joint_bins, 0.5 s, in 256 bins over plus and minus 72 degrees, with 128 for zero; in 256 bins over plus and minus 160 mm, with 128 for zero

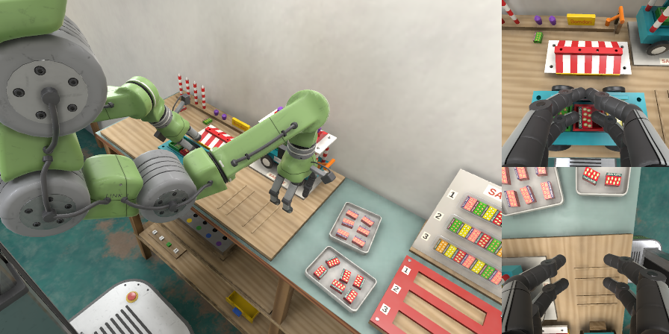R joints 18 -19 71 56 128 137 -70, 463 -322 123, 0 0 -100, -100 -1 0, 50, tips 19 -33 147, 18 33 147, -18 33 147, -18 -33 147. L joints -38 -54 82 69 3 -84 155, 441 25 112, 55 1 -84, 1 -100 0, 0, tips 18 6 146, 18 -7 146, -18 -15 145, -18 16 147. Torso joints 787. Base. Camera -24 -585 732, 56 46 -69, 66 -75 4

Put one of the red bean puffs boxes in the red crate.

128 128 128 128 128 128 128 101 128 128 128 128 128 128 128 128 128 128 128 128 128 128 128 128 128 128 128 52 128 140 129 128 116 129 128 122 130 128 135 129 128 128 128 128
